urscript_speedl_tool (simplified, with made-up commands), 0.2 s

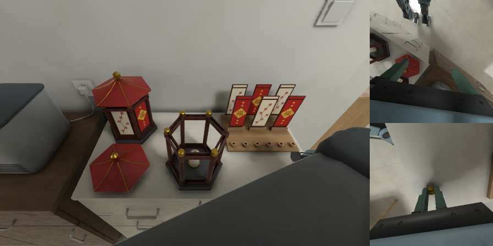R 418 558 251, 0 100 0, 1 0 100, 16. L -300 208 50, 0 100 0, -92 0 -39, 110. Base. Head -23 46. Camera 579, 0 72 70, 100 0 0

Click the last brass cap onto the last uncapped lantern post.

right: speedl(in_tool([0.007, 0.000, -0.166, 0.00, 0.00, 0.00]), a=5)
right: rq_move(254)
left: speedl(in_tool([0.000, 0.000, 0.000, 0.00, 0.00, 0.00]), a=5)
left: rq_move(0)
set_base([0.000, 0.000, 0.00])
set_head([0.00, 0.00])
